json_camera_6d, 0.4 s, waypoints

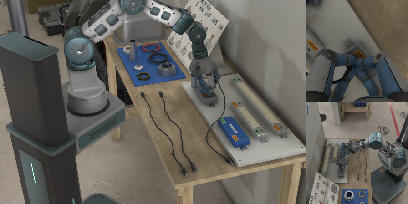R 223 -47 1999, 21 85 49, -40 -38 84, 6, tips 0 -17 153, 8 0 150, 0 8 150, -16 0 153. Base. Camera 1092, -2 -85 -53
{"arm": {"position": [0.223, -0.047, 1.999], "rotation": [-0.892, 0.372, -0.257, -0.398, -0.378, 0.836], "gripper": 0.006, "thumb": [0.000, -0.017, 0.153], "index": [0.008, 0.000, 0.150], "middle": [0.000, 0.008, 0.150], "ring": [-0.016, 0.000, 0.153]}, "base": [0.000, 0.000, 0.000]}

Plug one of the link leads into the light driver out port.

{"arm": {"position": [0.220, -0.048, 1.999], "rotation": [-0.895, 0.354, -0.272, -0.405, -0.390, 0.827], "gripper": 0.000, "thumb": [0.000, 0.010, 0.135], "index": [-0.023, 0.000, 0.122], "middle": [0.000, -0.023, 0.122], "ring": [0.024, 0.000, 0.119]}, "base": [0.000, 0.000, -0.001]}
